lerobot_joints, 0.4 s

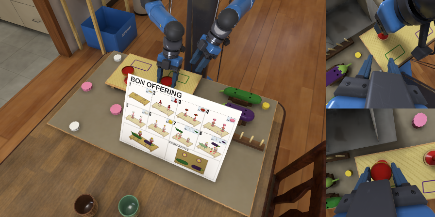R joints -45 0 103 -14 -89 43, 409 32 854, 34 -1 -94, 0 -100 1, 59. L joints -3 -34 135 20 -79 -41, 309 128 904, 36 -35 -86, -70 -71 0, 46. Torso joints 726. Base. Camera 1035 345 1595, -53 -28 -80, -44 90 -3
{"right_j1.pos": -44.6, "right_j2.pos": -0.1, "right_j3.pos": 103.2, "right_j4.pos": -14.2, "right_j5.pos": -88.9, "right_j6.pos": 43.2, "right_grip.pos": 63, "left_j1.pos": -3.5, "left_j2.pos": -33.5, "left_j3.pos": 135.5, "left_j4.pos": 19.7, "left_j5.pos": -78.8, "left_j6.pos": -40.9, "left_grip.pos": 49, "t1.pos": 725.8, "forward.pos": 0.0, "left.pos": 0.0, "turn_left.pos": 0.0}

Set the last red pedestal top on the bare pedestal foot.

{"right_j1.pos": -44.5, "right_j2.pos": -0.3, "right_j3.pos": 101.0, "right_j4.pos": -14.1, "right_j5.pos": -86.4, "right_j6.pos": 43.6, "right_grip.pos": 53, "left_j1.pos": -3.5, "left_j2.pos": -33.5, "left_j3.pos": 135.4, "left_j4.pos": 19.7, "left_j5.pos": -78.8, "left_j6.pos": -40.9, "left_grip.pos": 49, "t1.pos": 725.9, "forward.pos": 0.0, "left.pos": -0.1, "turn_left.pos": 0.0}
